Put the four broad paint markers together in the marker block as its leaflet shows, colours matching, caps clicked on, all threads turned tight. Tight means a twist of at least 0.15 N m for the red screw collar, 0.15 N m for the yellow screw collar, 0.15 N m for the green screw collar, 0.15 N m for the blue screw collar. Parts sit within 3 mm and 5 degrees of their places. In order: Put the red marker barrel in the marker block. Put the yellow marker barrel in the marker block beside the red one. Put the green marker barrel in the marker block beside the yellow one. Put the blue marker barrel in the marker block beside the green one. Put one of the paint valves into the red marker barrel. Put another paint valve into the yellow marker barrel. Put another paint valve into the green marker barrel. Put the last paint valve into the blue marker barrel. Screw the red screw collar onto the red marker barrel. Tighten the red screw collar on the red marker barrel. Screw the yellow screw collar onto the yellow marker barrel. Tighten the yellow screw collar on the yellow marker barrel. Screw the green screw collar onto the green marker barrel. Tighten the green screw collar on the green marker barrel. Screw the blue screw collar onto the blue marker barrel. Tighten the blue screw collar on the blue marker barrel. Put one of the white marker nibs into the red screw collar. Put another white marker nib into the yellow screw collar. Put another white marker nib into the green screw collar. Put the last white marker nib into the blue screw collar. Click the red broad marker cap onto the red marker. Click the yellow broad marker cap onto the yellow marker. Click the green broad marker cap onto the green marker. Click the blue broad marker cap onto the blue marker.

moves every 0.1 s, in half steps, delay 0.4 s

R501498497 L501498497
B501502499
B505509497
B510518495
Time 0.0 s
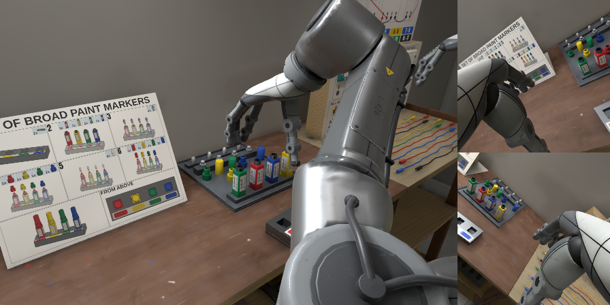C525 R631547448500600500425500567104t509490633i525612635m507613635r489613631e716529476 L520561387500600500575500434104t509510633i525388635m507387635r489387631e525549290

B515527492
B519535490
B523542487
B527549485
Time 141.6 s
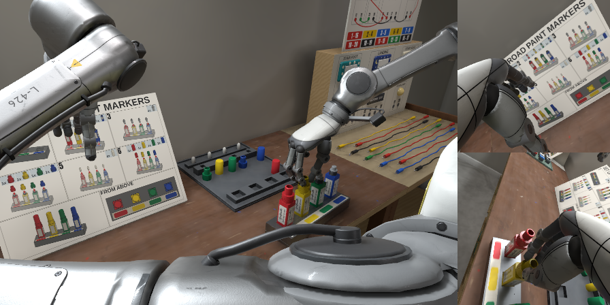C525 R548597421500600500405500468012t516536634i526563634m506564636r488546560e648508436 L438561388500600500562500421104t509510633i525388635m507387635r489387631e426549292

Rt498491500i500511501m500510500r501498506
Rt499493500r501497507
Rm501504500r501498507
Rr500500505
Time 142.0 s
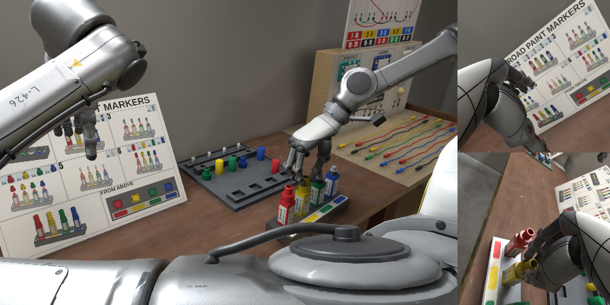C525 R548597421500600500405500467022t515531634i526569635m506570635r488545562e648508436 L439561388500600500562500421104t509510633i525388635m507387635r489387631e426549292

R501498497500484500500
R501498497500444500500r500500502e481532519
R499500498500408500500
R499500498500392500500
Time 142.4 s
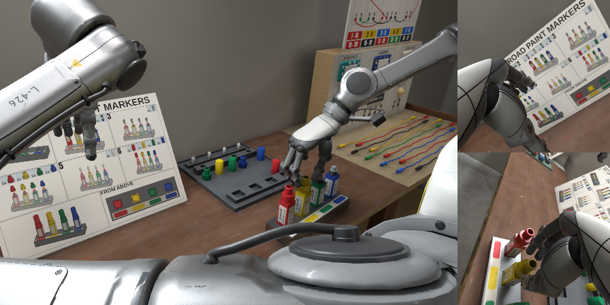C525 R548597421500600500406500466034t515526634i526575635m507576636r489543570e648508436 L439561388500600500562500421104t509510633i525388635m507387635r489387631e426549292

R499500498500390500500
R499498496500390500500
R499498496501390497500e390510524
R499498496501390497500
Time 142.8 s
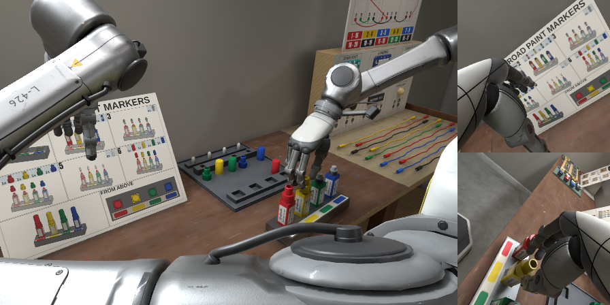C525 R549597422499600500444500417034t514526634i526575635m507576636r489543571e641515440 L439561388500600500562500421104t509510633i525388635m507387635r489387631e426549292

R499498498501390497500
R499498498501390497500
R499498498503390497500e398490497
R499498498503390497500
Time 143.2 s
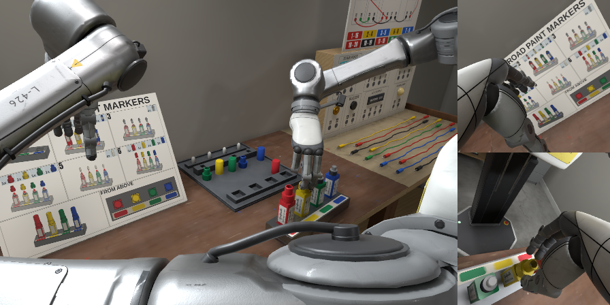C525 R549597421499600500510500400034t514526634i526575635m507576636r489543571e623518445 L439561388500600500562500421104t509510633i525388635m507387635r489387631e426548292

R501498497504390499500
R501498497504390499500
R501498497504390499500e445472484
R501498497504390499500
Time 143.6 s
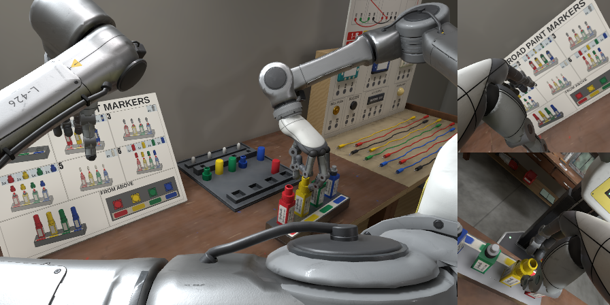C525 R548597421499600499583500444034t514526634i526575635m507576636r489543571e604517445 L438561388500600500562500421104t509510633i525388635m507387635r489387631e426548292

R502496499504390499500
R502496499502390499500
R502498499502390499500e499470490
R502498499502390499500
